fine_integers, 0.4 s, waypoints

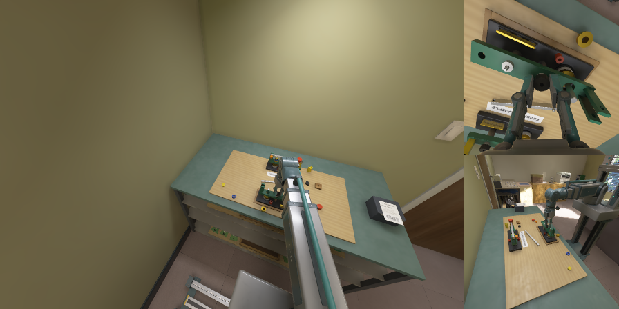R 567 141 106, 0 -1 -100, -44 90 -1, 24. Base. Camera 32 200 844, 68 27 -69, 37 -93 0
56741,14064,10650,-7135,30559,-100,2375,0,0,0

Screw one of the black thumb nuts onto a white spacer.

56705,14156,10550,-7165,30572,41,3592,-1,-22,0
